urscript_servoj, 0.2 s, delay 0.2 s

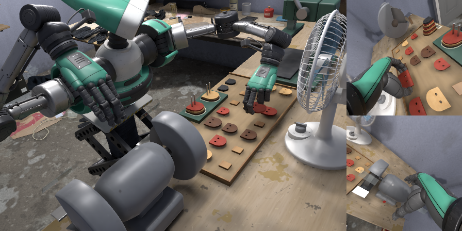R joints 144 78 -77 109 -84 105 -149, 421 -348 290, -1 0 -100, 100 0 -1, 96, tips 15 -12 123, 21 106 124, 4 106 125, -13 107 122, -28 104 102. L joints 115 41 -92 78 128 -75 -55, 575 112 81, 0 -2 -100, 0 100 -2, 49, tips 15 -14 124, 24 -78 125, 7 -79 125, -9 -40 59, -21 -39 54. Torso joints 156. Base. Camera 919 -663 637, -56 61 -57, 78 62 -11
servoj([2.5132, 1.3685, -1.3468, 1.9004, -1.4654, 1.8337, -2.5957]) # right
rq_move(0) # right
set_thumb([0.015, -0.012, 0.123]) # right
set_index([0.021, 0.106, 0.124]) # right
set_middle([0.004, 0.106, 0.125]) # right
set_ring([-0.013, 0.107, 0.122]) # right
set_little([-0.028, 0.104, 0.102]) # right
servoj([2.0089, 0.7211, -1.6000, 1.3601, 2.2317, -1.3021, -0.9649]) # left
rq_move(124) # left
set_thumb([0.015, -0.014, 0.124]) # left
set_index([0.024, -0.078, 0.125]) # left
set_middle([0.007, -0.079, 0.125]) # left
set_ring([-0.009, -0.040, 0.059]) # left
set_little([-0.021, -0.039, 0.054]) # left
set_torso([0.156])
set_base([0.000, 0.000, 0.0000])

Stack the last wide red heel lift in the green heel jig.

servoj([2.5151, 1.3676, -1.3455, 1.8980, -1.4650, 1.8356, -2.5966]) # right
servoj([2.0989, 1.0142, -1.5833, 1.7983, 2.2380, -1.2824, -0.7923]) # left
rq_move(163) # left
set_thumb([0.016, -0.029, 0.122]) # left
set_index([0.024, -0.070, 0.125]) # left
set_middle([0.006, -0.070, 0.123]) # left
set_ring([-0.010, -0.040, 0.057]) # left
set_little([-0.021, -0.040, 0.051]) # left
set_torso([0.155])
set_base([0.000, 0.000, 0.0001])
